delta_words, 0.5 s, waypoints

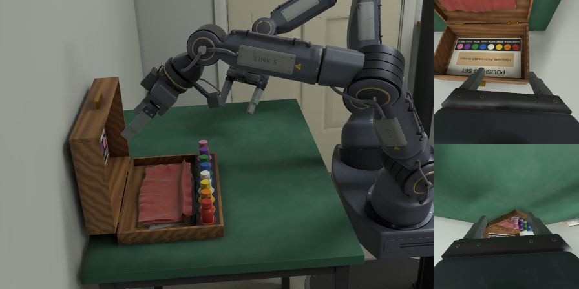R 17 632 1461, -40 77 -50, 78 0 -63, 90. L -194 476 1047, -71 70 7, -9 1 -100, 98. Base. Camera 734, -3 46 89, 100 6 0

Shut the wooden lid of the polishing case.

R right 0 L left 56 up 38 away 101 ccw 8 tipleft 5 close 6 B500500500
